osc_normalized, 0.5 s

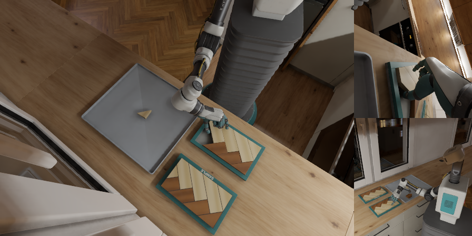R 538 -115 32, 42 41 -81, -36 89 26, 47, tips 15 4 125, 15 86 126, 6 44 65, -10 42 58, -21 41 52. Base. Camera 883 -207 851, -39 -11 -91, -24 97 -1

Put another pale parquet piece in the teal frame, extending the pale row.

[-0.012, 0.030, 0.008, 0.000, 0.000, 0.000, -0.06, 0.000, 0.018, -0.007, -0.001, -0.008, -0.004, 0.000, -0.001, 0.031, 0.001, -0.001, 0.023, 0.000, -0.005, 0.033, 0.000, 0.000, 0.000]
